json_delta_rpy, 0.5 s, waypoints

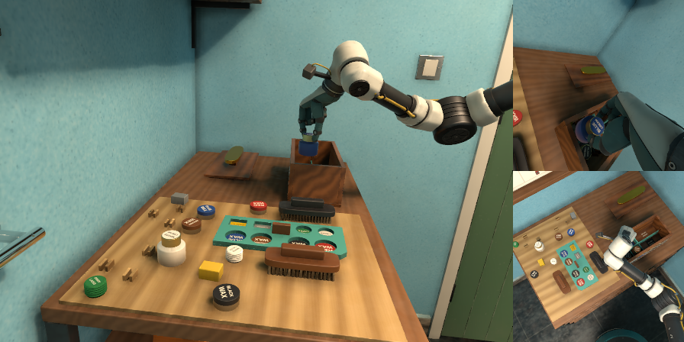R 432 -599 192, 0 0 -100, 13 -99 0, 18, tips 15 24 124, 15 69 125, 6 45 63, -10 43 56, -22 42 50. Base. Camera 904 206 395, -35 -88 -32, -93 36 5

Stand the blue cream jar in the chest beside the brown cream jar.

{"arm": {"position": {"x": -34.8, "y": -66.6, "z": -1.3}, "rotation": {"roll": -0.2, "pitch": 0.0, "yaw": -18.9}, "grip": 0.03, "thumb": {"thumb_x": 1.2, "thumb_y": 12.2, "thumb_z": -2.3}, "index": {"index_x": 2.2, "index_y": -12.7, "index_z": -2.9}, "middle": {"middle_x": 0.0, "middle_y": 0.0, "middle_z": -0.1}, "ring": {"ring_x": -0.5, "ring_y": -0.5, "ring_z": 0.2}, "little": {"little_x": 0.4, "little_y": 0.0, "little_z": -0.1}}, "base": {"forward": -0.1, "left": 0.1, "turn_left": 0.0}}
